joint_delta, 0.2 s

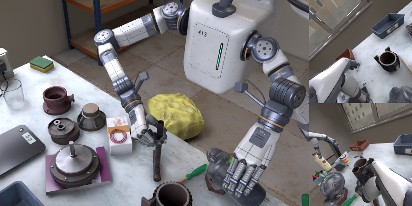R joints 62 40 -78 104 -90 26 -134, 421 79 156, -34 78 -52, 92 40 0, 0, tips 21 40 109, 19 50 108, 6 44 65, -10 41 61, -21 40 55. L joints 40 58 -4 111 60 -101 20, 446 327 246, 0 0 -100, -100 0 0, 96, tips 15 12 123, 21 -106 124, 4 -106 125, -13 -107 122, -28 -104 102. Torso joints 506. Camera 979 464 874, -60 -47 -64, -64 76 5

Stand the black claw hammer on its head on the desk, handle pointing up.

R499500500500499499500500t498501501i500504505m500499505r500500500l500500501
